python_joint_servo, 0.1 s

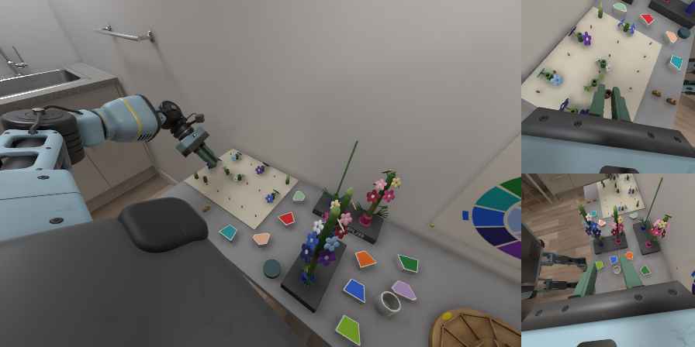R joints 114 43 -60 105 -62 80 -31, 463 -91 329, -8 67 -73, 99 12 0, 42. L joints 88 84 -78 67 -41 73 -97, 455 569 78, 28 -62 -73, -91 -41 0, 13. Torso joints 397. Base. Head 44 42. Camera 177 59 522, 53 52 -67, 70 -71 0
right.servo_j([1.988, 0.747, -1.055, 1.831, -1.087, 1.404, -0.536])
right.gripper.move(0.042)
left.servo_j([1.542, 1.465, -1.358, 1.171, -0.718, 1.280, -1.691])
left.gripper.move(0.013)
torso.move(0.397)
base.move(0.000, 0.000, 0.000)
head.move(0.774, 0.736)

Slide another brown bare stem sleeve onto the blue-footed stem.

left.servo_j([1.587, 1.477, -1.317, 1.315, -0.785, 1.241, -1.533])
left.gripper.move(0.000)
